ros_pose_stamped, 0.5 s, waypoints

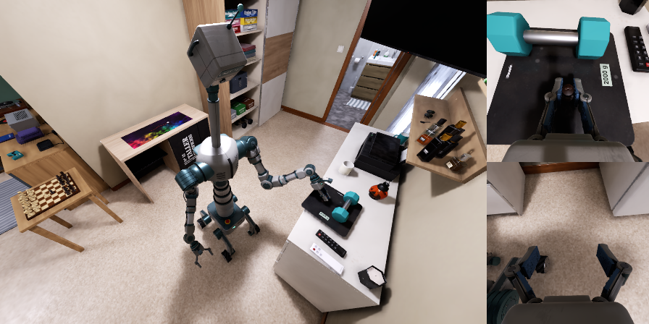R 247 -363 447, 73 6 -68, 9 -100 0, 96. L 606 422 855, 77 1 -63, 2 -100 0, 18. Base. Camera 662 -384 1789, -52 48 -71, 68 73 0
right_pose: {position: {x: 0.2470, y: -0.3625, z: 0.4471}, orientation: {x: -0.915, y: -0.042, z: -0.400, w: 0.016}}
right_gripper: {position: 0.0960}
left_pose: {position: {x: 0.6056, y: 0.4216, z: 0.8552}, orientation: {x: -0.904, y: -0.008, z: -0.427, w: 0.001}}
left_gripper: {position: 0.0177}
base: {forward: 0.0000, left: 0.0000, turn_left: 0.000}

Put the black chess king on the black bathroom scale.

right_pose: {position: {x: 0.2469, y: -0.3624, z: 0.4471}, orientation: {x: -0.915, y: -0.042, z: -0.400, w: 0.016}}
left_pose: {position: {x: 0.6058, y: 0.4214, z: 0.8511}, orientation: {x: -0.904, y: -0.008, z: -0.427, w: 0.001}}
left_gripper: {position: 0.0479}
base: {forward: 0.0001, left: 0.0000, turn_left: 0.000}
